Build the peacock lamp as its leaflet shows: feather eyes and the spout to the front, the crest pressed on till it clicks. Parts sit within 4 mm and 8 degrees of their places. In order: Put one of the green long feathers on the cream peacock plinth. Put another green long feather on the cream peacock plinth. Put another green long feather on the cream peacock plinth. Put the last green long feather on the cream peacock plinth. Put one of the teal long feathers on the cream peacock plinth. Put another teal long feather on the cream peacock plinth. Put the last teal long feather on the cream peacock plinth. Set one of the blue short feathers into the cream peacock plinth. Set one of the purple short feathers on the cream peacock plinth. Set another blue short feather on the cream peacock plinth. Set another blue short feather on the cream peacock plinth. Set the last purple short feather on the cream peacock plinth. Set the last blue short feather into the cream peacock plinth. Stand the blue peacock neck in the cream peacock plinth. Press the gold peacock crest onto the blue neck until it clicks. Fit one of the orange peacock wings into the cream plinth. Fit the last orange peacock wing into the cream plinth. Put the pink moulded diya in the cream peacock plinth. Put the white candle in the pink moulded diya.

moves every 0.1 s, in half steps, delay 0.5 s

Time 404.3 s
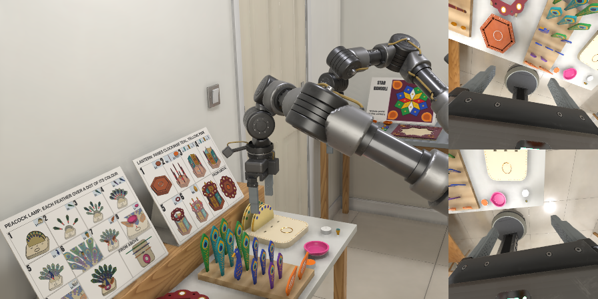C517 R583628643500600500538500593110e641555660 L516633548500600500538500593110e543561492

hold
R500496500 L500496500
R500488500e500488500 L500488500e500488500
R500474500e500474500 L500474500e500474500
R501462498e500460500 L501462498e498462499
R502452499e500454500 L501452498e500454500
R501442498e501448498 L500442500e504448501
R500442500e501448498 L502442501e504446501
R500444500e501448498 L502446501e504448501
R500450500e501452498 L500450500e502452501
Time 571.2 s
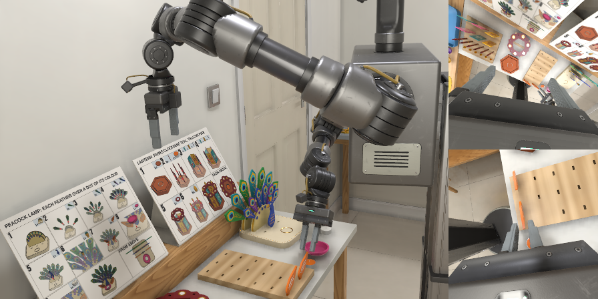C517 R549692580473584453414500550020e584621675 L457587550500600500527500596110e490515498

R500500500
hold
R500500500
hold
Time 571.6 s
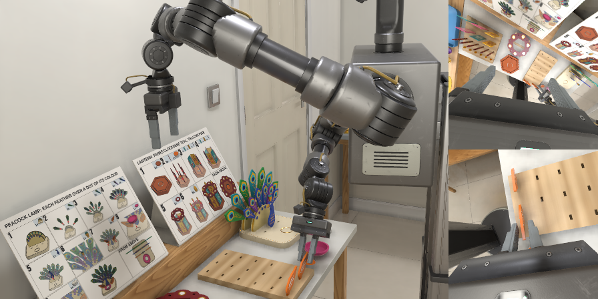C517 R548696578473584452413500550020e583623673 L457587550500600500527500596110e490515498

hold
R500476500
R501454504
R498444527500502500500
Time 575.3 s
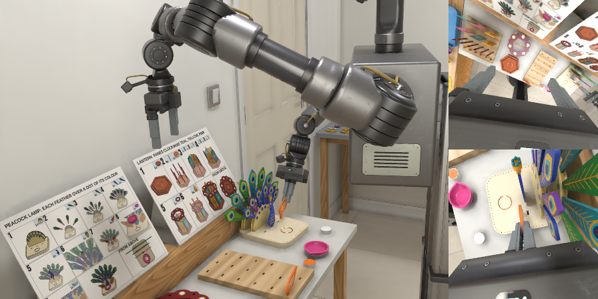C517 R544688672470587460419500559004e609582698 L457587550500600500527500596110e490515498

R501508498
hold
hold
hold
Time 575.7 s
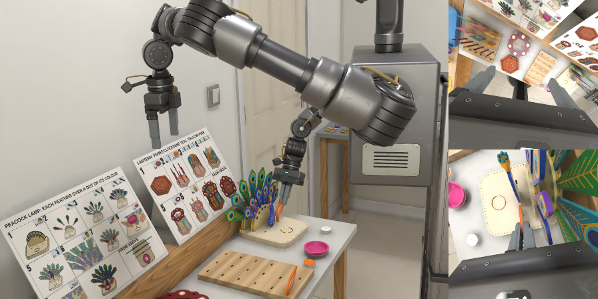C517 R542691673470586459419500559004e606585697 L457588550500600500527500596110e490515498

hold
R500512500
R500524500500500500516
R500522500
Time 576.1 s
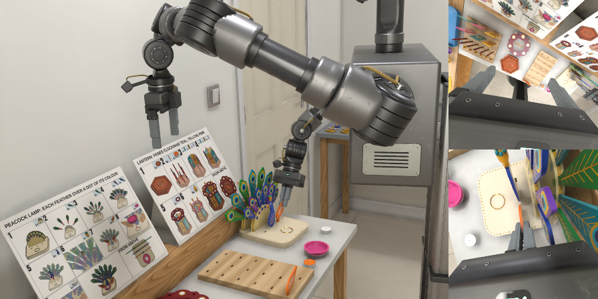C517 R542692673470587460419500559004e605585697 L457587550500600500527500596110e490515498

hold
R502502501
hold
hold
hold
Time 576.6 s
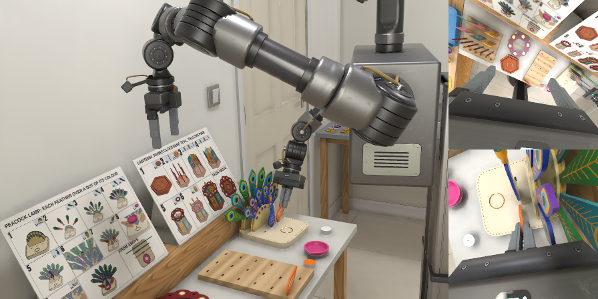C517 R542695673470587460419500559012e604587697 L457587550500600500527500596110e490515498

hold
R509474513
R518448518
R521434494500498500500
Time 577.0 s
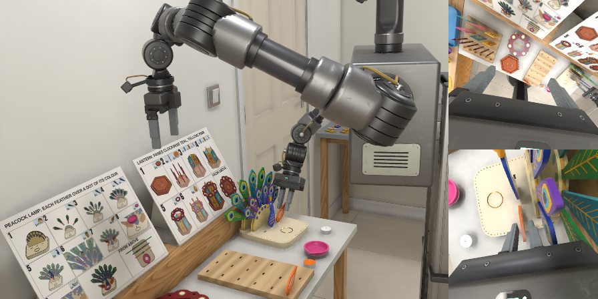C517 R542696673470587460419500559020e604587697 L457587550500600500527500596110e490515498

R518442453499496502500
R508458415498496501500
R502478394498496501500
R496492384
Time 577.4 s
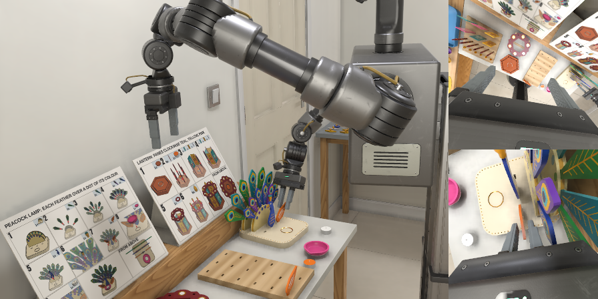C517 R544690676471587460419500559020e607584698 L457588550500600500527500596110e490515498

R495496382498496499500
R493500381498496499500
R493502381e459538490
R493504383499496502500e453540488
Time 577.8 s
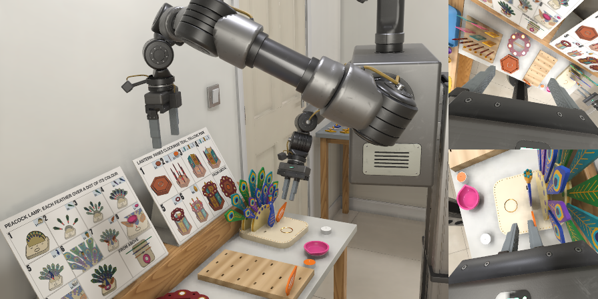C517 R546683662471586459418500557020e611580698 L458587550500600500527500596110e490515498

R493504383
R491506383498496501500
R493506383
R491506383
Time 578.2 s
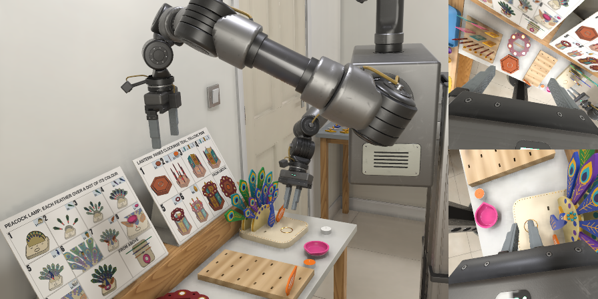C517 R545683639472586457417500556020e606586697 L457587550500600500527500596110e490515498

R493506381500498500500
R491506381498496501500
R491506381e425564443
R493506383
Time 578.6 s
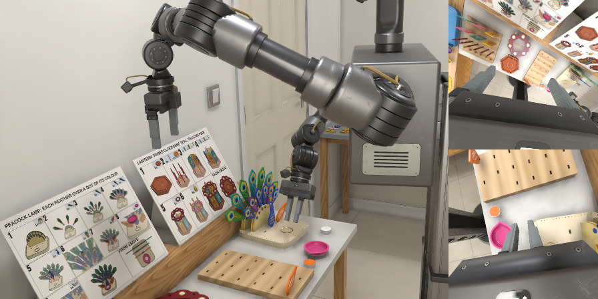C517 R543684617472585456416500554020e596596693 L457587550500600500527500596110e490515498

R495504384500496500500
R496502386
R494502394
R496502415499498502500
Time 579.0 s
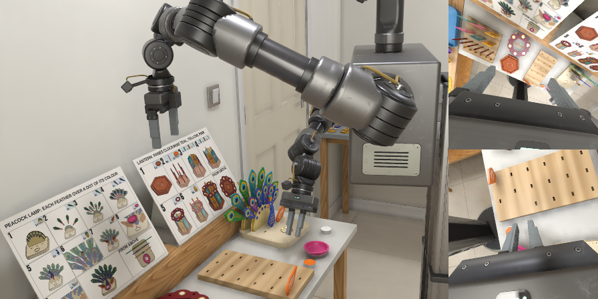C517 R541685593472585455415500552020e583609683 L457587550500600500527500596110e490515498

R497502441
R501502469
hold
hold
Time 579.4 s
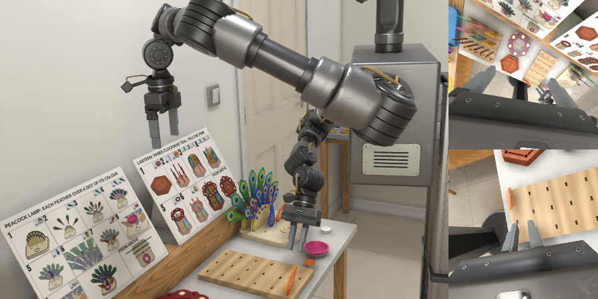C517 R540686569473585454414500551020e569621669 L457587550500600500527500596110e490515498

hold
hold
hold
hold
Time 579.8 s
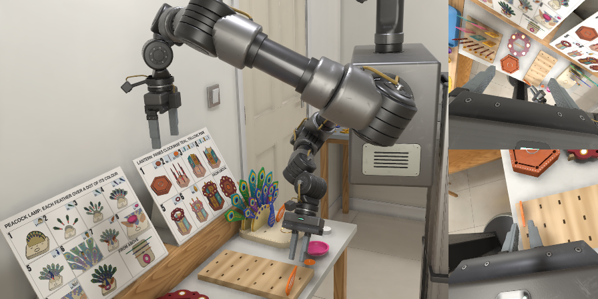C517 R540686563473584454413500550020e565625662 L457587550500600500527500596110e490515498

hold
R493522488
R486542477
R484550470e499524468
R486542475498500499500
R492526485
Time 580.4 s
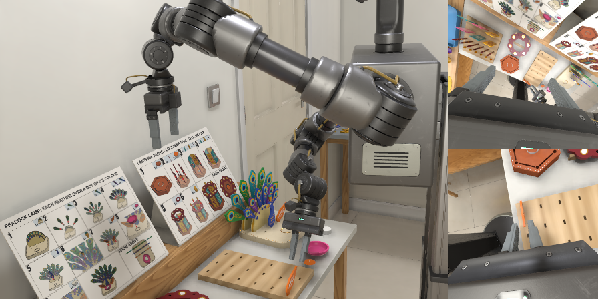C517 R540686564473584454413500550020e565625662 L457587550500600500527500596110e490515498

hold
hold
R500498500500500500480
R500500500
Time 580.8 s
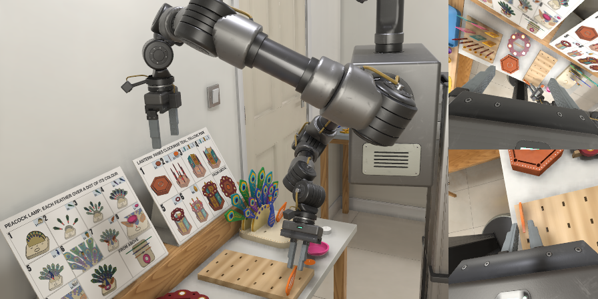C517 R537694559473584453413500550020e565629657 L457587550500600500527500596110e490515498

hold
hold
hold
hold
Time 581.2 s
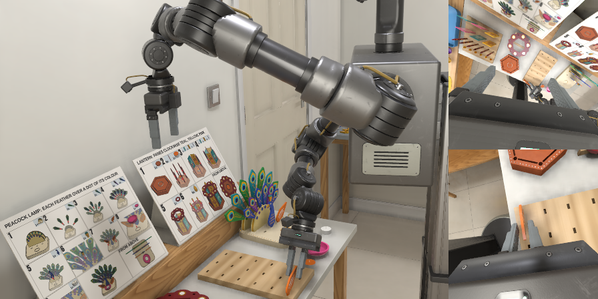C517 R537696558473584453413500550020e565629656 L457587550500600500527500596110e490515498

hold
hold
R500474500
R500452500502498501500
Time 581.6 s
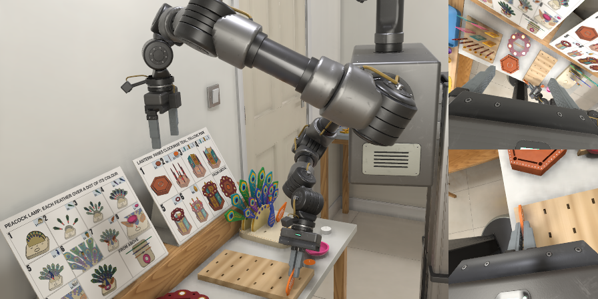C517 R537696558473584453413500550004e565629656 L457588550500600500527500596110e490515498

R498446506508490502500
R499462512513480506500
R496472522519472508500
R493478529521466508500
R492482535522464509500
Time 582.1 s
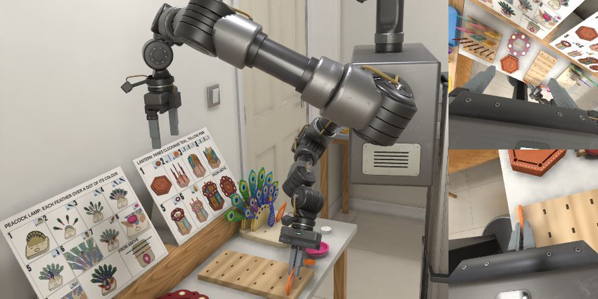C517 R537692558473584453413500550004e563628657 L457587550500600500527500596110e490515498

R491486537523464507500
R493490538521464506500
R491492537521462506500
R493496538519462506500e465458500
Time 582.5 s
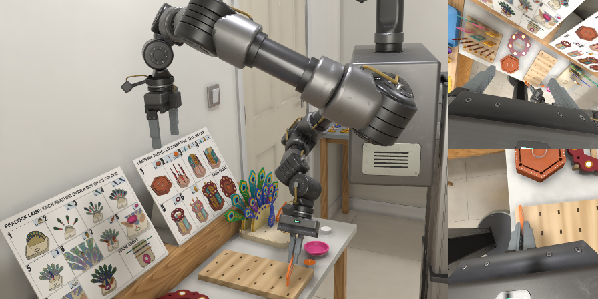C517 R536685562476588458406491534004e554621657 L457587550500600500527500596110e490515498

R491498537520462504500
R493500538520462504500
R491498537520460504500
R494500536518460503500
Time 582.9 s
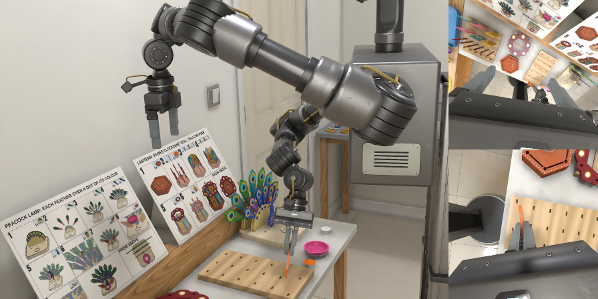C517 R534683569481592465402483508004e546613657 L457587550500600500527500596110e490515498

R492500535516462501500
R494502534516462501500
R492502535516460501500
R494502534517460499500
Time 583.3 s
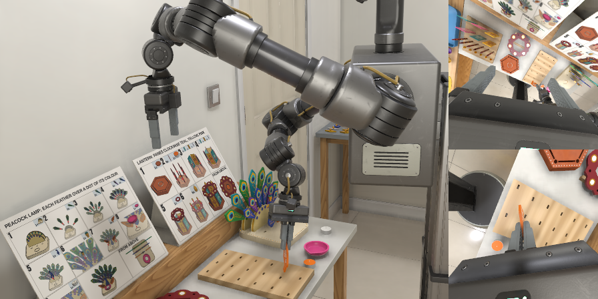C517 R533683577487596474405481476004e540606656 L457587550500600500527500596110e490515498

R492502533515460498500
R495502532515460498500
R495504532514460496500
R495504532514460496500
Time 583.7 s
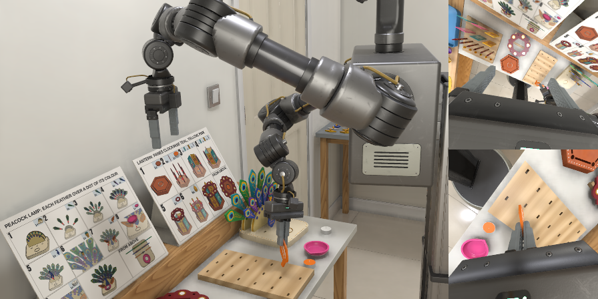C517 R532683583492598481413484454004e537601656 L457587550500600500527500596110e490515498

R493504531512460495500e478466489
R492502533512460495500e471454485
R493502531512460493500
R495504532512460493500
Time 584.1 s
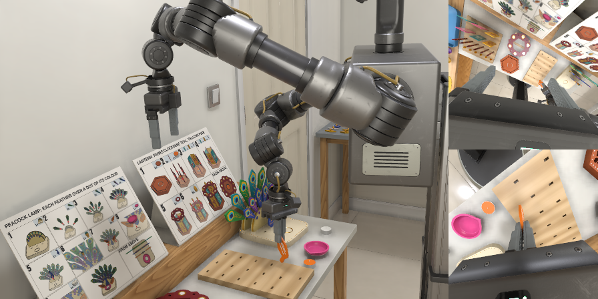C517 R530683590497599490429491430004e534597655 L457587550500600500527500596110e490515498

R495504532511458491500
R494502534509460490500
R494502534509460490500
R494504534509460490500
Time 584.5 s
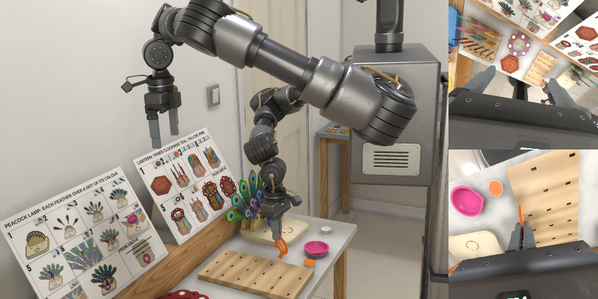C517 R529684596503600498450499413004e530591653 L457588550500600500527500596110e490515498

R494504534509460490500
R492502535508460488500
R494502534508460488500e482474482
R492502535506460485500e478466477
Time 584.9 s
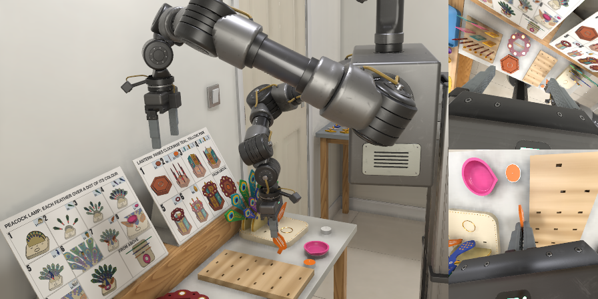C517 R528685602508599506476508403004e528588651 L457587550500600500527500596110e490515498

R493504538506460485500e481470480
R493502538506460485500
R493502538506462485500
R493502540505462483500
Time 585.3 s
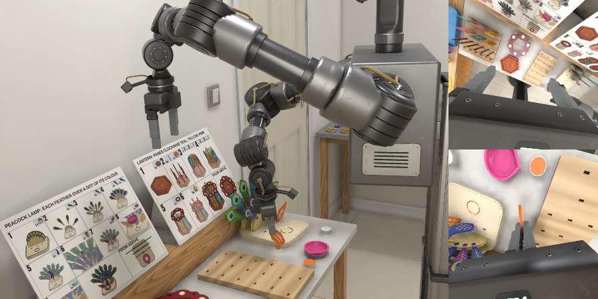C517 R527686609514598514503514401004e526585649 L457587550500600500527500596110e490515498

R492502541504462480500
R491502545504462480500
R489502545504462480500
R490502547504462480500
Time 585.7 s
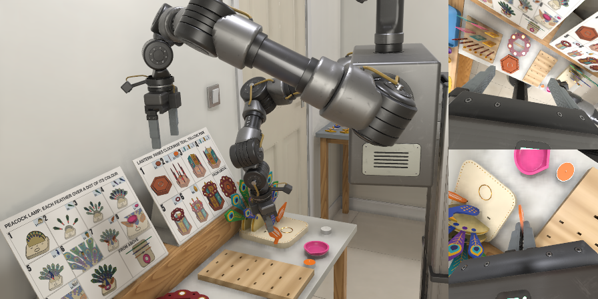C517 R525686616518596523531516406004e523581646 L457588550500600500527500596110e490515498

R490502547502462480500
R490502547502464480500e499504496
R489502545502466480500
R493502538501474484500
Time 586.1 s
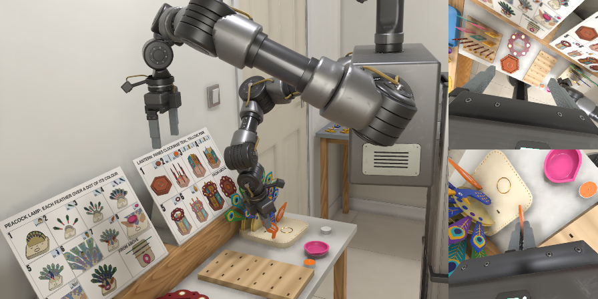C517 R523687625524592530556513418004e521580644 L457587550500600500527500596110e490515498

R494500527501480488500
R496500513
hold
R500500500500500500500
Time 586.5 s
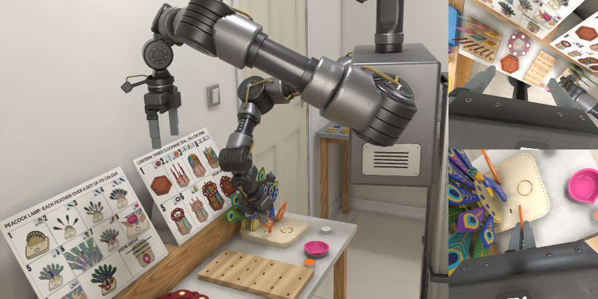C517 R521687634528588538575504434004e521580642 L457587550500600500527500596110e490515498

hold
hold
hold
hold
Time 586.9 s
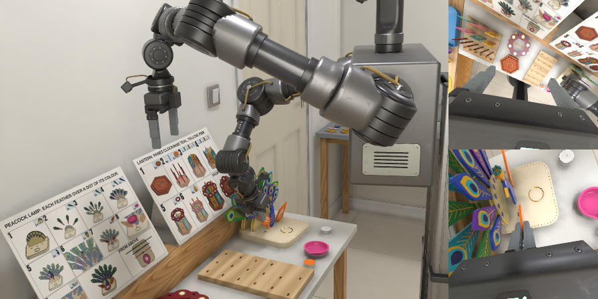C517 R520687638530586541581500441004e520581641 L457587550500600500527500596110e490515498

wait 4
R491506510
R483512516
R485518516
R491518508
R498516501
R500514500
hold
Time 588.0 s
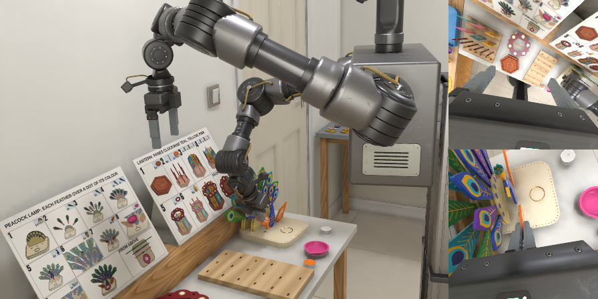C517 R518689639530586541581500441004e520581641 L457587550500600500527500596110e490515498

R502504501
hold
hold
R500514500501500498500
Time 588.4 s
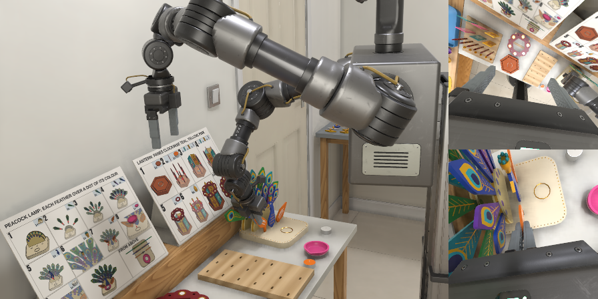C517 R518692640530586541581500441004e521584640 L457587550500600500527500596110e490515498

R500524500501500498516
R501522498
hold
hold
R500500500
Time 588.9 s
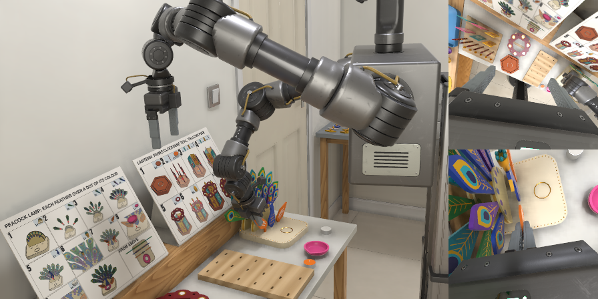C517 R518693640530586541581500441004e521585639 L457587550500600500527500596110e490515498

hold
hold
R491474487
R487452473499500502500
